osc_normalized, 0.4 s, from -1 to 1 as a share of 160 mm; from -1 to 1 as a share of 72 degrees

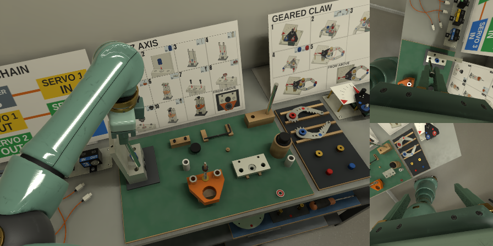R 423 -198 426, 0 0 -100, 0 -100 0, 110. L 457 477 246, -5 21 -98, 98 20 0, 11. Base. Camera 137 304 737, 58 5 -82, -2 -100 -7

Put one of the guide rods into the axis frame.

[0.000, 0.000, 0.000, 0.000, 0.000, 0.000, -1.00, -0.016, 0.051, -0.087, 0.000, 0.000, 0.000, 1.00, 0.000, 0.000, 0.000]
